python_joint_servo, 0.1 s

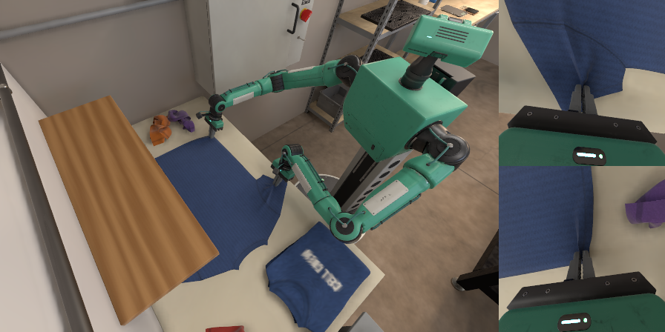R joints 40 48 -38 75 58 -76 -4, 682 -465 796, 25 6 -97, 27 -96 1, 5. L joints 60 11 -90 102 45 -95 106, 479 -53 796, 26 7 -96, 27 -96 0, 4. Torso joints 642. Base. Camera 881 435 1776, -26 -52 -81, -92 38 5
right.servo_j([0.704, 0.837, -0.665, 1.313, 1.016, -1.331, -0.065])
right.gripper.move(0.005)
left.servo_j([1.042, 0.184, -1.564, 1.779, 0.782, -1.664, 1.851])
left.gripper.move(0.004)
torso.move(0.642)
base.move(0.000, 0.000, 0.000)

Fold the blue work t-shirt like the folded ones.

right.servo_j([0.702, 0.835, -0.666, 1.308, 1.017, -1.329, -0.067])
right.gripper.move(0.006)
left.servo_j([1.039, 0.184, -1.566, 1.775, 0.781, -1.659, 1.850])
left.gripper.move(0.006)
